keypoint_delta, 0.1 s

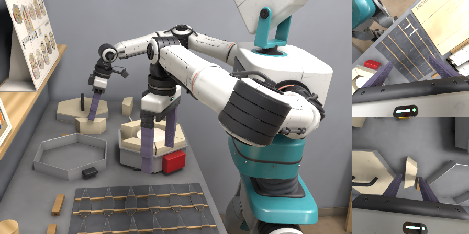R -302 549 1239, -25 97 -3, 15 0 -99, 58. L -13 416 717, 0 100 0, -36 0 -93, 128. Base. Camera 1493, 3 40 92, 100 -7 0

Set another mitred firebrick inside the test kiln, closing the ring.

R496516500498500499500500500 L500500500 B500500500
